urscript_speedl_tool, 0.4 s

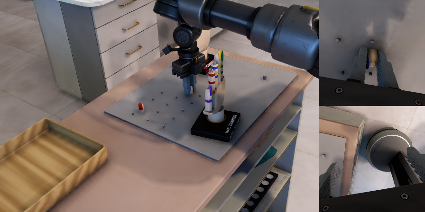R 550 448 1175, 0 100 0, 98 0 -21, 110. L 48 684 1109, 0 100 0, 75 0 66, 17. Camera 708, -5 56 83, 100 8 0

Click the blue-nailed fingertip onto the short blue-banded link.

speedl(in_tool([0.000, 0.000, 0.000, 0.00, 0.00, 0.00]), a=5) # right
rq_move(0) # right
speedl(in_tool([-0.004, -0.002, -0.082, 0.00, 0.00, -0.28]), a=5) # left
rq_move(255) # left
